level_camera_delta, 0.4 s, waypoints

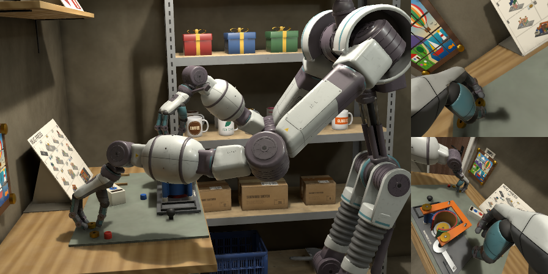R -138 405 1886, 0 100 0, -86 0 -50, 34, tips 21 30 153, 34 85 155, 9 85 154. L -380 590 1474, 0 100 0, 100 0 9, 21, tips 22 -37 153, 34 -78 154, 9 -80 155. Base. Camera 623, -1 22 98, 100 3 0

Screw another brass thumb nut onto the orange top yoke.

R500500500500500500501t500500500i500500500m500500500 L538406535500515501485t500494499i499503499m500504499 B500500500
